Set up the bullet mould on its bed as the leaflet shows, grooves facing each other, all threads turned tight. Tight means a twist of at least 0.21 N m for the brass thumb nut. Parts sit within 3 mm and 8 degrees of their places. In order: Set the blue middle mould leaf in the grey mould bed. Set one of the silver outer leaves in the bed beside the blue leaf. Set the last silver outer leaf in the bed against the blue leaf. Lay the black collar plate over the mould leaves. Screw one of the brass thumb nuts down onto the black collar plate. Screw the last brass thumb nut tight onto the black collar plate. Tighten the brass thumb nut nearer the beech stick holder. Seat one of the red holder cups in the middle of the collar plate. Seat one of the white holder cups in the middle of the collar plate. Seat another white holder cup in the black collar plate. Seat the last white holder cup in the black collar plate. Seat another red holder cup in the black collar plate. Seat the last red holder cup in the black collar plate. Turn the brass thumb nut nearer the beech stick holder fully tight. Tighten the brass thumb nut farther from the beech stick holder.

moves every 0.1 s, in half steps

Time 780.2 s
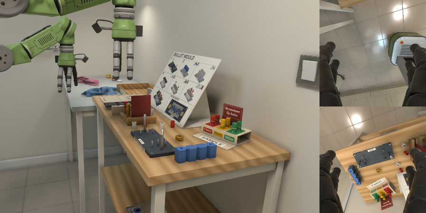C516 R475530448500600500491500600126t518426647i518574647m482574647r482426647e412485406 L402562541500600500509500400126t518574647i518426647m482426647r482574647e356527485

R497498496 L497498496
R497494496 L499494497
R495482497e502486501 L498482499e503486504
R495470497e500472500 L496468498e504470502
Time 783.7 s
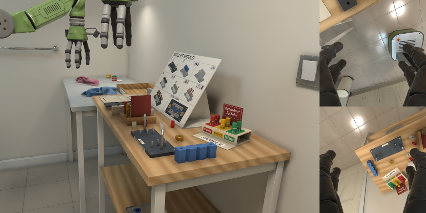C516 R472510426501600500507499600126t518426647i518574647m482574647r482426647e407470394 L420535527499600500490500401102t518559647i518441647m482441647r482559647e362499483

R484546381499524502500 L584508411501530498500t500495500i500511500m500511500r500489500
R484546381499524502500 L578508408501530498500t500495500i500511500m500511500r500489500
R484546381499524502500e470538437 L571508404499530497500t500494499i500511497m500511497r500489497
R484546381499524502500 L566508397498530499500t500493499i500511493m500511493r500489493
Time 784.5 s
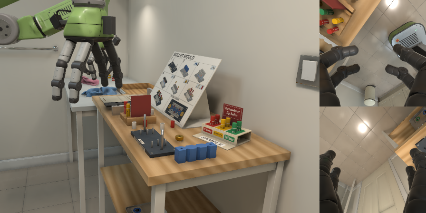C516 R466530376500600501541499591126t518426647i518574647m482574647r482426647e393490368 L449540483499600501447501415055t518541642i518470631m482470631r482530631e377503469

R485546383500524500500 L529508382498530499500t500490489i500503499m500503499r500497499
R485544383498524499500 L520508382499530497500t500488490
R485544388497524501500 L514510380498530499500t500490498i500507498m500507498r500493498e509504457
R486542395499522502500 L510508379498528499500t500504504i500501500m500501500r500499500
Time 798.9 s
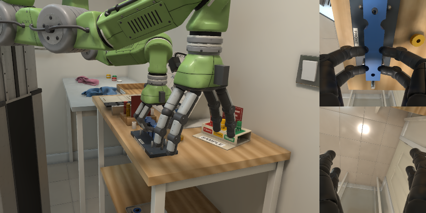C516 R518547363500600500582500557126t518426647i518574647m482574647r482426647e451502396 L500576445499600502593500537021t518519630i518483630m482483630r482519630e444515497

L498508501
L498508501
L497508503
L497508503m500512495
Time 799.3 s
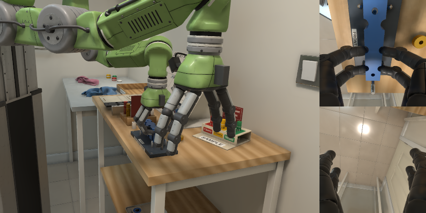C516 R518547363500600500582500557126t518426647i518574647m482574647r482426647e451502396 L500578445499600502593500537021t518519630i518483630m482483630r482519630e444516497

L498508501
L498508501
L498506501
L498502501
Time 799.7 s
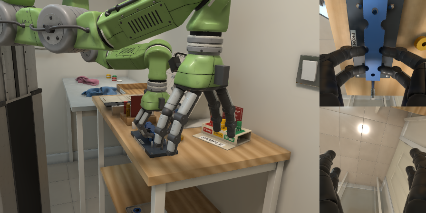C516 R518547363500600500582500557126t518426647i518574647m482574647r482426647e451502396 L500580445499600502593500537021t518519630i518483630m482483630r482519630e444517497

hold
L498498501
hold
L498500501t500494497i500510495m500509496r500491497
Lt500498499i500504499m500503499r500497499
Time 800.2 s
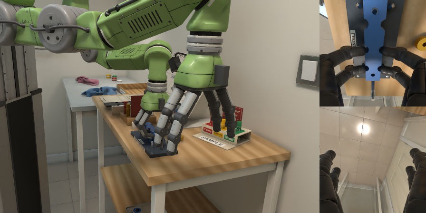C516 R518547363500600500582500557126t518426647i518574647m482574647r482426647e451502396 L500581445499600501593500537021t518519630i518483630m482483630r482519630e444517497

Lt500501500i500499500m500499500r500501500
Lt500501500
Lt500502500i500498500m500498500r500501500
Lt500502500i500498500m500498500r500502500
Lt500506501i500493500m500493500r500505500
Lt500506500i500492500m500492500r500508500
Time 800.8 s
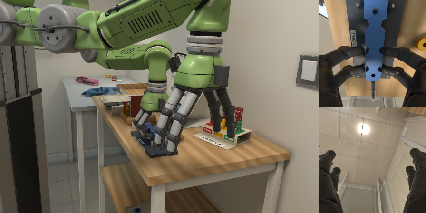C516 R518547363500600500582500557126t518426647i518574647m482574647r482426647e451502396 L500581445499600502593500537028t518523631i518479631m482479631r482523630e444517497

Lt500504500i500494500r500505500
Lt500501499m500497500r500502500
Lr500499500
hold
L500496502
L500482502
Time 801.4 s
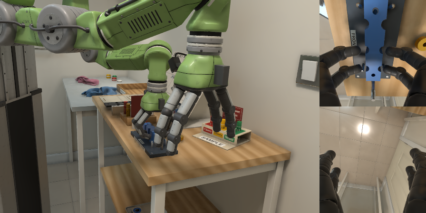C516 R518547363500600500582500557126t518426647i518574647m482574647r482426647e451502396 L500581445499600502593500537038t518527630i518473631m482473631r482527630e444517497

L497468503
L497452503
L498444501t500497500i500503500m500503500r500497500
L500452502498500500500t500498500i500503499m500503499
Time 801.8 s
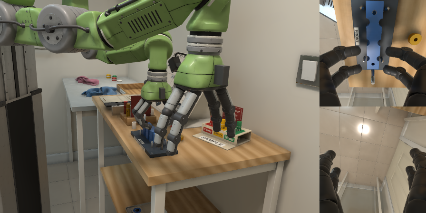C516 R518547363500600500582500557126t518426647i518574647m482574647r482426647e451502396 L500571445500600501593500537037t518527630i518474631m482474631r482527630e444514497

L500468502t500494498i500510496m500509497r500491497
L497484503498500500500t500499500i500501500m500501500r500499500
L497494503t500496499i500507498m500507498r500494498
Lt500501502i500497502m500498502r500502502
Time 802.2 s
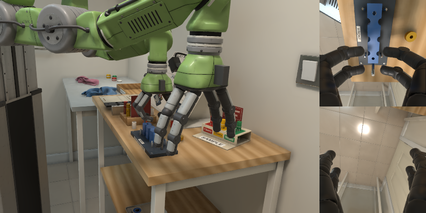C516 R518547363500600500582500557126t518426647i518574647m482574647r482426647e451502396 L500567445500600500593500537028t518523630i518479629m482479629r482522629e443513498

Lt500499500i500503500m500503500r500497500
Lt500501501i500497502m500497502r500503502 B499501500
Li500498501r500502501 B493506501
B482515501
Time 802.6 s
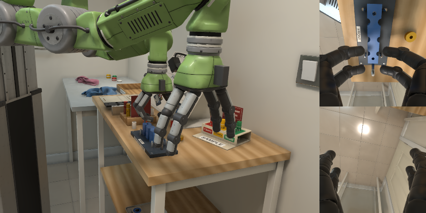C516 R518547364500600501582500557126t518426647i518574647m482574647r482426647e450502398 L499567446500600500593500537028t518523631i518479631m482479631r482522631e442513499

B470525502
Li500499500m500499500 B463531503
B461533503
B467528502
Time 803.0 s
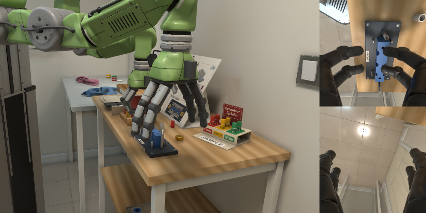C516 R507547377500600500582500558126t518426647i518574647m482574647r482426647e437502413 L488567459500600500593500537030t518523631i518477631m482477631r482523631e429513514

B477519501
B491507501
hold
hold
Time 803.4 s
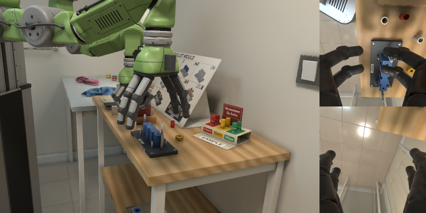C516 R499545387501600500581500558126t518426647i518574647m482574647r482426647e433502418 L480566469501600499593500538030t518523631i518477631m482477631r482523631e425513519

hold
hold
hold
hold
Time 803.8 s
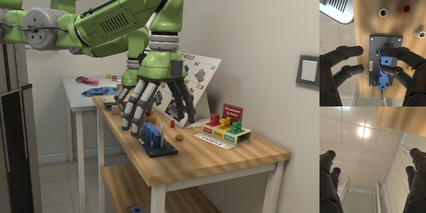C516 R501547385500600500581500558126t518426647i518574647m482574647r482426647e433502418 L482567467500600500593500538030t518523631i518477631m482477631r482523631e424513519

hold
hold
hold
L506492510
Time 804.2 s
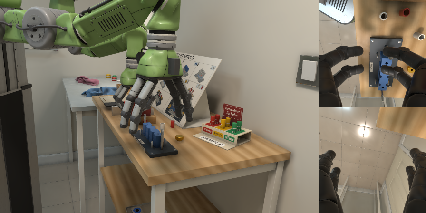C516 R501547385500600500581500558126t518426647i518574647m482574647r482426647e433502418 L482567467500600500593500538030t518523631i518477631m482477631r482523631e425513519

L508478531
L519470561
L532466587500498500500
L544468605500496500500e506490524
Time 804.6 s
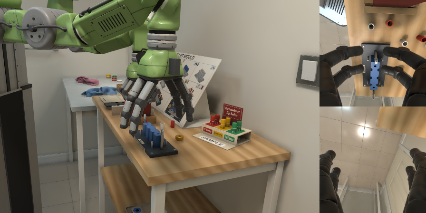C516 R501547385500600500581500558126t518426647i518574647m482574647r482426647e433502418 L485563476500600500593500538030t518523631i518477631m482477631r482523631e424510523

L551470611e510498523
L552474614502498501500e515498521
L549480617502498501500
Re502498501 L547482618502496499500e521496522
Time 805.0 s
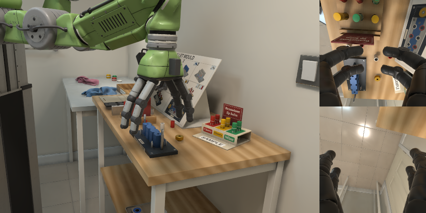C516 R501547385500600500581500558126t518426647i518574647m482574647r482426647e433502418 L496557500500600499592501540030t518523631i518477631m482477631r482523631e426509528

L540484621e523496523
L528484626502498501500e520492526
L520484627502498501500e516492527
L507484626502496499500e507494529
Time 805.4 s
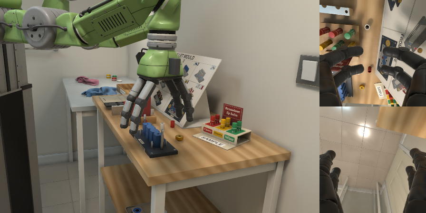C516 R501546385500600500581500558126t518426647i518574647m482574647r482426647e433502418 L505553529500600499591501542030t518523631i518477631m482477631r482523631e430508534

L493486626e502496530
L482486628502498501500e498498531
L476486628502498501500e500498531
L468486626e498498531
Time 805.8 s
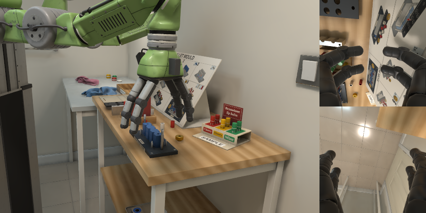C516 R501547385500600500581500558126t518426647i518574647m482574647r482426647e433502418 L502550556500600499590501544030t518523631i518477631m482477631r482523631e430507540

L463490623502496501500e496498530
L459494613e497498528
L456498600502498501500
L462500579
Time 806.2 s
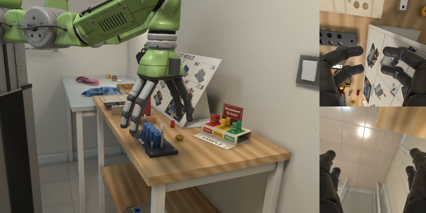C516 R501547385500600500581500558126t518426647i518574647m482574647r482426647e433502418 L495549578500600499589500545030t518523631i518477631m482477631r482523631e428507547

L469502562502498501500
L476512551
L479524548
L487538565
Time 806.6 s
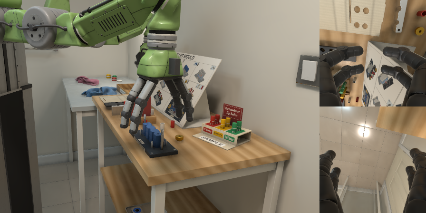C516 R501547385500600500581500558126t518426647i518574647m482574647r482426647e433502418 L489551592500600499589501546030t518523631i518477631m482477631r482523631e428508550

L494552583502498499500
L511562590
L529566584500498500500
L536560568
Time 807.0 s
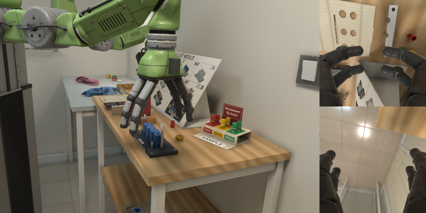C516 R501546385500600500581500558126t518426647i518574647m482574647r482426647e433502418 L491564611499600499588501547030t518523631i518477631m482477631r482523631e435511561

L535552549502498499500
L524540527
L510528511
L502514501
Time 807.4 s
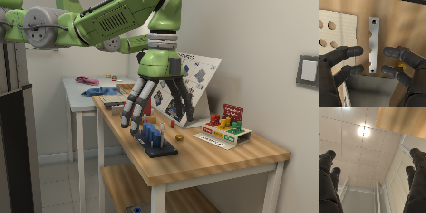C516 R501546386500600500581500558126t518426647i518574647m482574647r482426647e433502418 L497573619499600499588501548030t518523631i518477631m482477631r482523631e440513567

hold
L499498498
hold
hold
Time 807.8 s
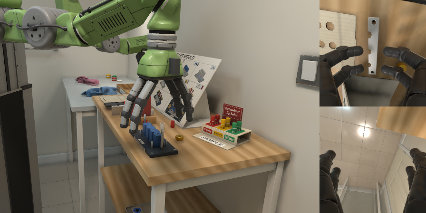C516 R501546385500600500581500558126t518426647i518574647m482574647r482426647e433502418 L497575619500600500588500548030t518523631i518477631m482477631r482523631e440513566

hold
hold
L497498495
hold
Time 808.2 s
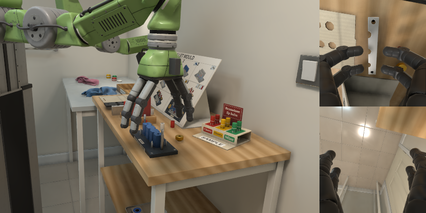C516 R501546386500600500581500558126t518426647i518574647m482574647r482426647e433502418 L497575618500600500588500548030t518523631i518477631m482477631r482523631e440513566

hold
hold
L498508501
L498518501
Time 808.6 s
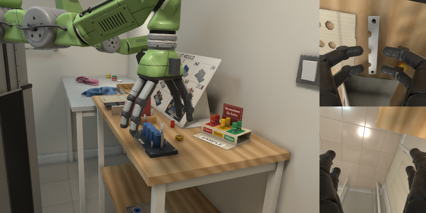C516 R501547385500600500581500558126t518426647i518574647m482574647r482426647e433502418 L497575618500600500588500548030t518523631i518477631m482477631r482523631e440514566

L498522499
L498520499t500497500i500503500m500503500r500497500
L498516499t500494500i500505500m500505500r500495500
L498512499t500495500i500505500m500505500r500495500
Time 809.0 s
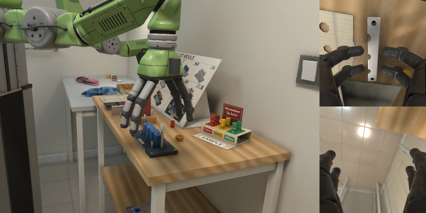C516 R501546386500600500581500558126t518426647i518574647m482574647r482426647e433502418 L497580619500600500588501548025t518520631i518479631m482479631r482521631e440515566

L498506499t500496500i500505500m500505500r500495500
Lt500498500i500505500m500505500r500495500
Lt500498500i500505500m500505500r500495500
Lt500497500i500505500m500505500r500495500
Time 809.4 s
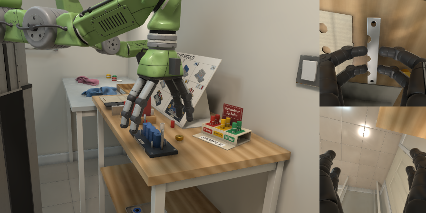C516 R501546386500600500581500558126t518426647i518574647m482574647r482426647e433502418 L497581619500600500588500548017t518517631i518484631m482484631r482516631e440515566

Lt500496500i500500499m500500499r500500499
Lt500499498i500505497m500505497r500495497
Lt500493494i500514491m500515491r500485491
Lt500488491i500523485m500523485r500477486
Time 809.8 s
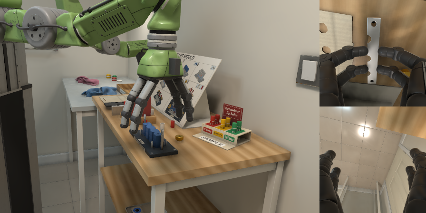C516 R501547386500600500581500558126t518426647i518574647m482574647r482426647e433502418 L497581619500600500588500548013t518515630i518486630m482486630r482514630e440515566

Lt500485491i500524484m500524484r500475484
L498496499t500486491
L499490498r500475483
L497476497
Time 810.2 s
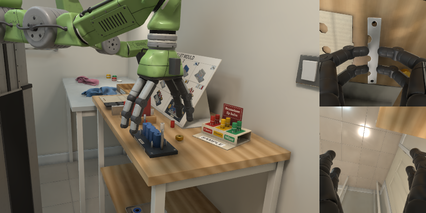C516 R501546386500600500581500558126t518426647i518574647m482574647r482426647e433502418 L497581618500600500588500548012t518515630i518486630m482486630r482515631e440515566

L493458494
L482430483
L471408467
L467398454
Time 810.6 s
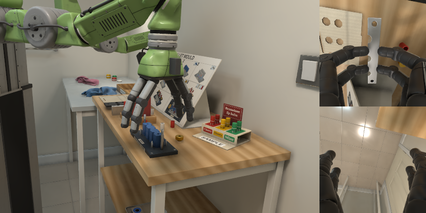C516 R501546386500600500581500558126t518426647i518574647m482574647r482426647e433502418 L495570616500600500588500548012t518515630i518486630m482486631r482515631e437512563

L467404446
L473420437
L481438431499502502500
L496456424
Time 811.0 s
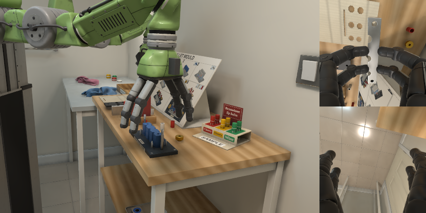C516 R501546385500600500581500558126t518426647i518574647m482574647r482426647e433502418 L488550602500600501588499548012t518515630i518486630m482486631r482515631e430507555

L512468418498502501500
L529480406498502501500
L543490395
L547496388498502499500
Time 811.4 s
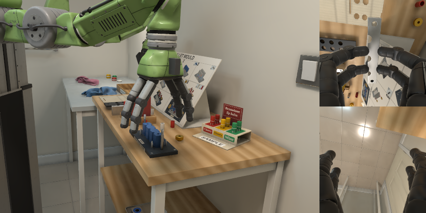C516 R501546385500600500581500558126t518426647i518574647m482574647r482426647e433502418 L493546585500600501588500547012t518515630i518486630m482486631r482515631e429506547

L548498382498504499500
L541498378
L533498376498504499500
L524498374
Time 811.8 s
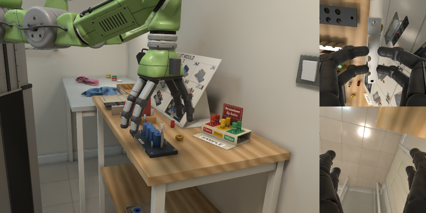C516 R501547385500600500581500558126t518426647i518574647m482574647r482426647e433502418 L503546560500600500589500545012t518515630i518486630m482486631r482515631e432507541

L514498371498502499500
L506498371500502500500
L502500370498504499500e507502467
L497500371e507496467
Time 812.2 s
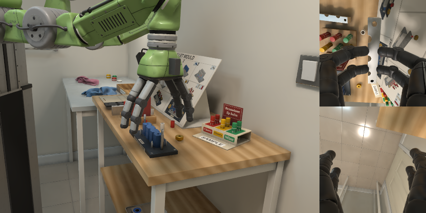C516 R501547385500600500581500558126t518426647i518574647m482574647r482426647e433502418 L506546532500600501590500543012t518515630i518486630m482486631r482515631e433508533

L497498371498502499500e512494464
L497500371498502499500e519494462
L497506371498504499500e522492458
L497514373e521496454
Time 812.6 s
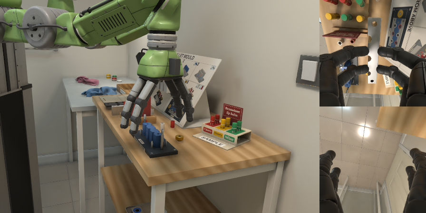C516 R501547385500600500581500558126t518426647i518574647m482574647r482426647e433501418 L505547500500600501591500541012t518515630i518486630m482486631r482515631e436507525

Re502498499 L496522375498502499500e524506450
L495536379498502499500
L496546383
L499554390499502498500
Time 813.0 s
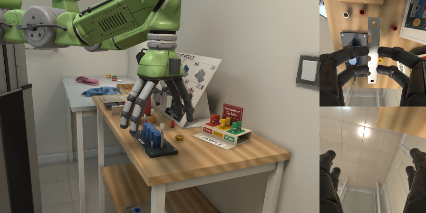C516 R501547385500600500581500558126t518426647i518574647m482574647r482426647e433501418 L505555474499600501592500539012t518515630i518486630m482486631r482515631e441510513

L498558398
L498554417496502499500
L496546437496502499500
L498536462
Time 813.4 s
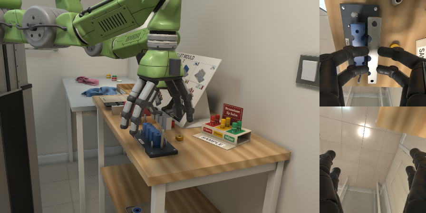C516 R501547385500600500581500558126t518426647i518574647m482574647r482426647e433501418 L505566456499600501592500538012t518515630i518486630m482486631r482515631e445513503

L498524483
L499512496
hold
hold
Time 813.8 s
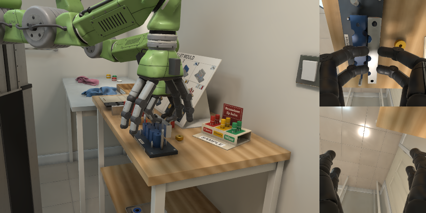C516 R501547385500600500581500558126t518426647i518574647m482574647r482426647e433501418 L505571452500600500593500538012t518515630i518486630m482486631r482515631e446514502

hold
hold
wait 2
L498498506
hold
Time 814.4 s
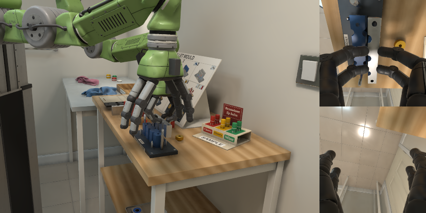C516 R501547385500600500581500558126t518426647i518574647m482574647r482426647e433501418 L505571452500600500593500538012t518515630i518486630m482486631r482515631e446514502

hold
hold
L496498501
L490498499
L490500499
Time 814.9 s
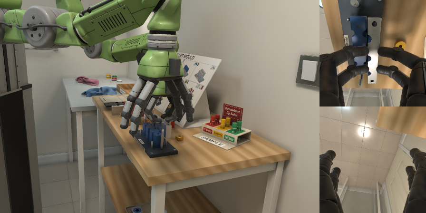C516 R501547385500600500581500558126t518426647i518574647m482574647r482426647e433501418 L504571452500600500593500538012t518515630i518486630m482486631r482515631e445514502

L491504502
L495508503
R497498503 L498508501
L498508501
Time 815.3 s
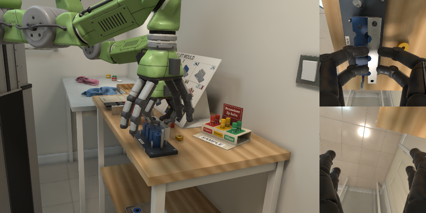C516 R501547385500600500581500558126t518426647i518574647m482574647r482426647e433501418 L503573452500600500593500538012t518515630i518486630m482486631r482515631e444515502

L498508501
L498496501
L497490503
hold
